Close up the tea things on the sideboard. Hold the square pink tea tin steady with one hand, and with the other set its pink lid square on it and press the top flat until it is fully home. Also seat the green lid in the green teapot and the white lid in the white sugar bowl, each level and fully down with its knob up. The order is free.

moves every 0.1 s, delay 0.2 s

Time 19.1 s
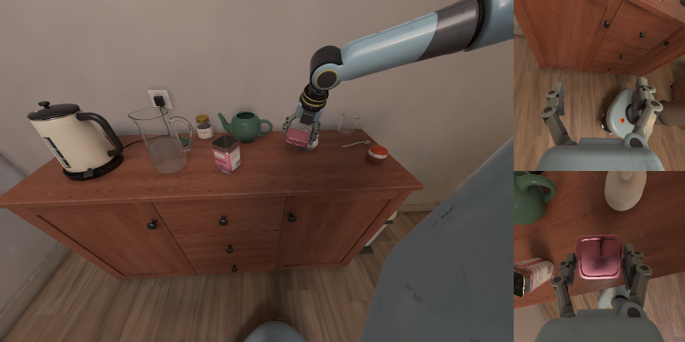C541 R531567377493592539593520469076e606492328 L372600230526556579594468492104e427542154

R494495499498528513500
R499499500497539517500
R501500500496548520500
R500499499496553522500
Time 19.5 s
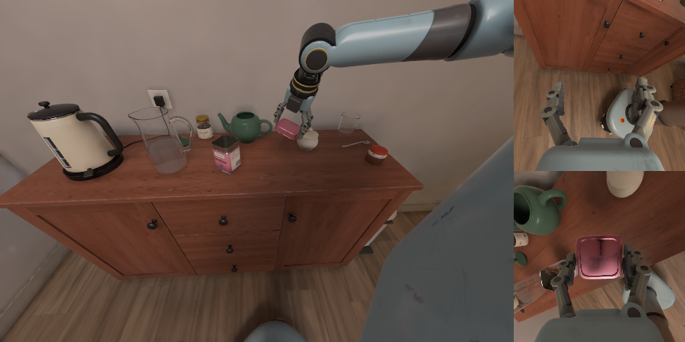C541 R527563376492592539577530443076e605496327 L372600230526556579594468492104e427542154

R500500500496554523500
R500500500496553523500
R501500500495553523500
R500499499495554523500
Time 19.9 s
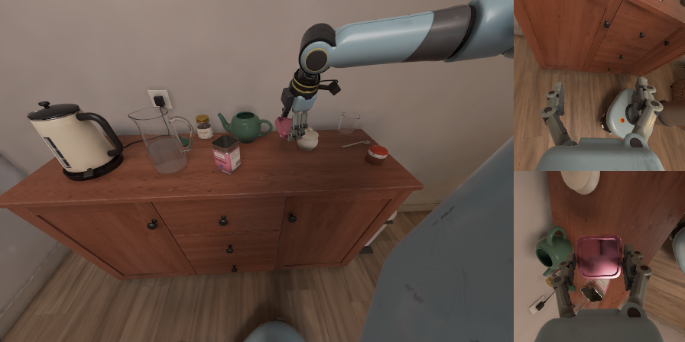C541 R527563376493592539508540409076e605497327 L372600230526556579594468492104e427542154

R500499500495554523500
R500499500496554523500
R501500500496552522500
R500500499496546519500
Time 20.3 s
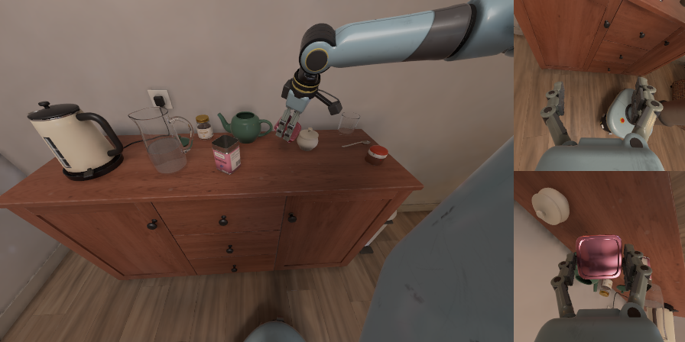C541 R527563376492592539433524429076e605496327 L372600230526556579594468492104e427542154

R500500499497536515500
R500499500498521509500
hold
R500500500500501501500
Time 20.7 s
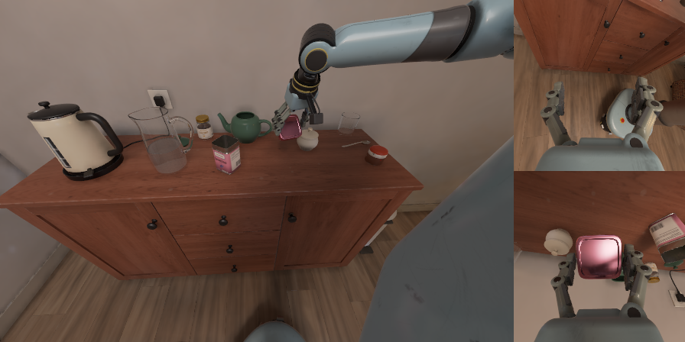C541 R527563376493592539402500481076e605497327 L372600230526556579594468492104e427542154

hold
hold
R487495496500503503500 L502494511501499502500
R472491491500506505500 L504488523503498504500
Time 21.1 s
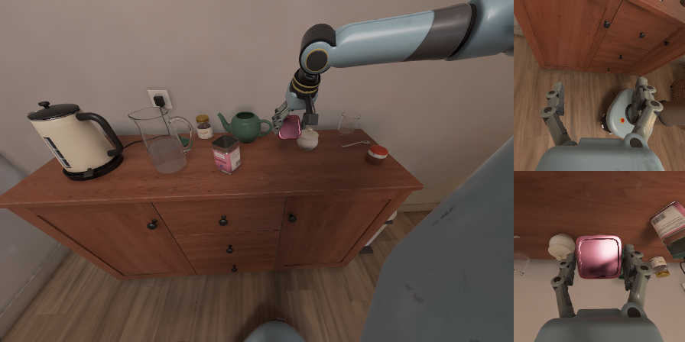C541 R527563376492592539402500482076e605497327 L372600230526556579594468492104e427542154

R456486487499509508500 L507482537505498507500
R447484485499511510500 L509479544507497508500
R442483483498512512500 L509476549508496510500
R441484482498513513500 L510475549508496510500
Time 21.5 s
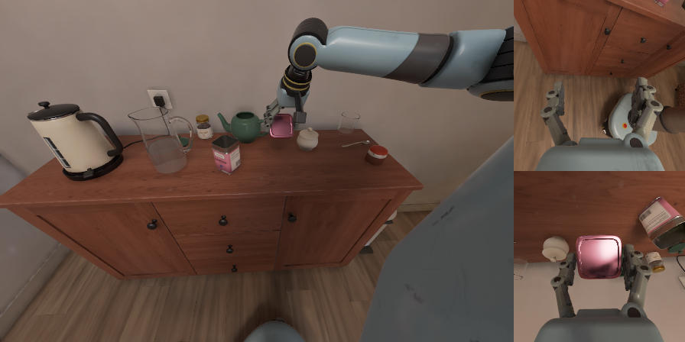C541 R512558372487591539401489493076e592523320 L375594243519553583597476493104e431545156

R441484482497514514500 L510474549509495511500
R442485482496514515500 L510474549510495512500
R444486483494514515500 L509475549510495512500
R447488483493513514500 L509475549510495512500
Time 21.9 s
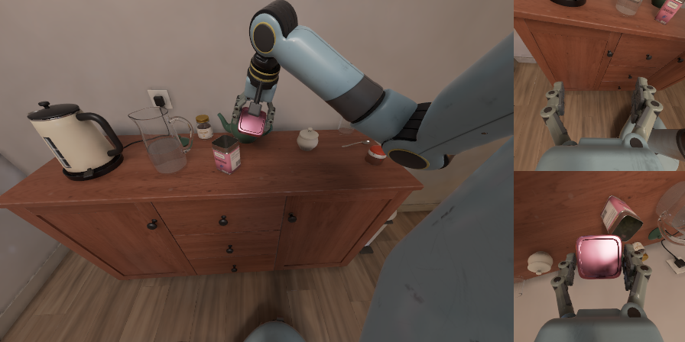C541 R489552364477590538405471513076e562543312 L379584263506545589600492498104e439550164

R448489484493513514500 L509475550509495512500
R449490484492513514500 L509476549509495512500
R450491485491513514500 L508476550509496512500
R451492485490513513500 L508478550509496511500
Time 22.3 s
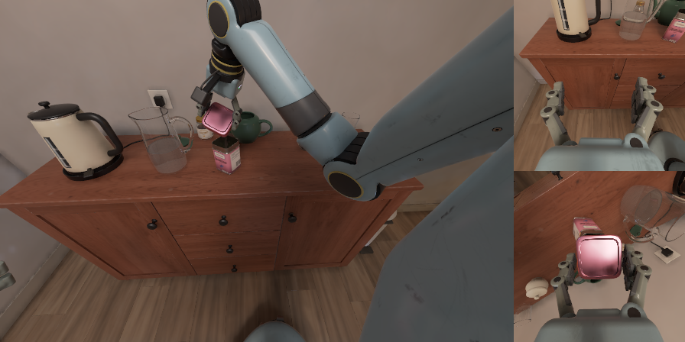C541 R468547358467588534417456534076e537547303 L382574283493533594600508505104e448554178

R452494485489512512500 L507479550508496510500
R452494484488512512500 L507481548507496509500
R452496484487512512500 L506485540505497507500
R452497484487512511500 L504489530504498505500
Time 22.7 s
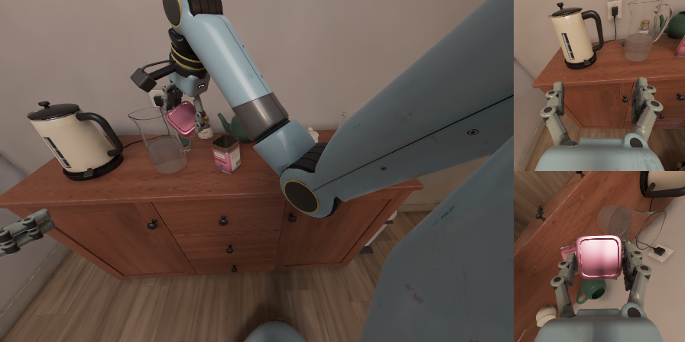C541 R448545352458587527433450555076e519545296 L385566303484521596597522512104e454553194

R452499484486512510500 L502494516
R452500484486512510500
R452503484485511509500
R452505484484511508500
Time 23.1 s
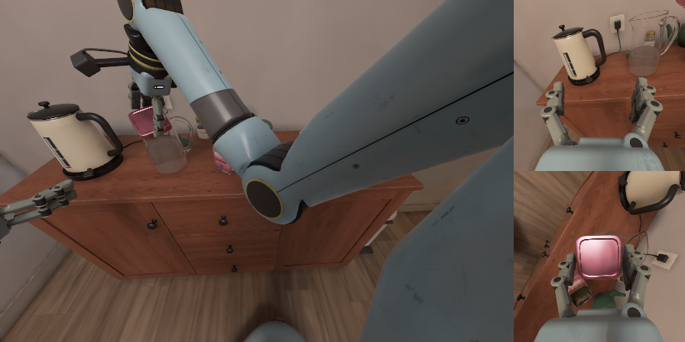C541 R431544346451585519448454572076e507540291 L386563311481517597596526514104e455551201

R451508484483511507500
R450511484483511507500 L500500500
R450517484483511506500
R450522484483511505500
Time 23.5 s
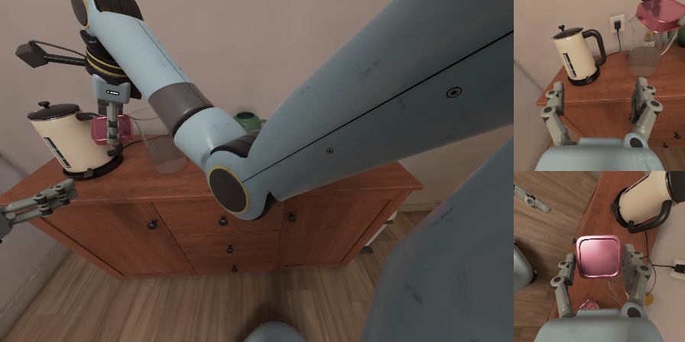C541 R409548339445583507466470589076e497533290 L386563311481517597596526514104e455551201

R452528485483510503500
R456532486484509503500
R466530489487508502500
R477525493491506502500
